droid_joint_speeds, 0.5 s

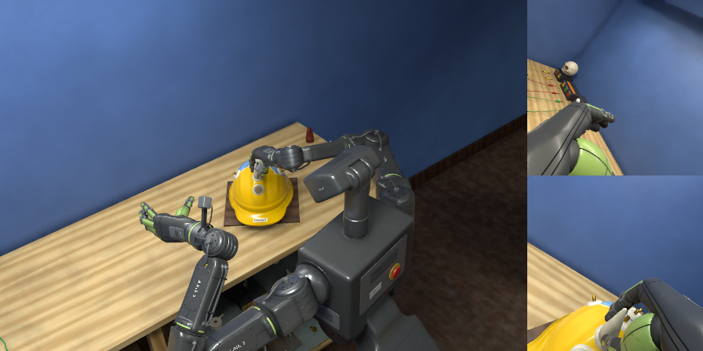R joints 86 46 -77 116 -145 85 -99, 559 -174 200, 39 1 -92, 90 -22 37, 15, tips 15 31 124, 23 59 126, 10 63 125, -10 43 56, -22 41 51. L joints 66 82 -4 140 66 -84 134, 374 304 475, 82 -55 -16, -56 -83 -3, 96, tips 15 12 123, 21 -106 124, 4 -106 125, -13 -107 122, -28 -104 102. Torso joints 338. Base. Camera -640 907 1422, 58 -54 -61, -72 -69 -8

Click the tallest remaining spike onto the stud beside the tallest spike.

[0.08, -0.03, 0.04, 0.05, 0.07, 0.11, 0.00, 1.00, 0.001, 0.003, -0.002, 0.000, 0.000, 0.000, 0.000, 0.002, 0.001, 0.000, 0.000, 0.000, 0.000, 0.000, 0.000, -0.07, 0.06, 0.08, 0.01, 0.04, 0.04, 0.01, 0.00, 0.000, 0.000, 0.000, 0.000, 0.000, 0.000, 0.000, 0.000, 0.000, 0.000, 0.000, 0.000, 0.000, 0.000, 0.000, 0.001, 0.001, 0.000, 0.000]
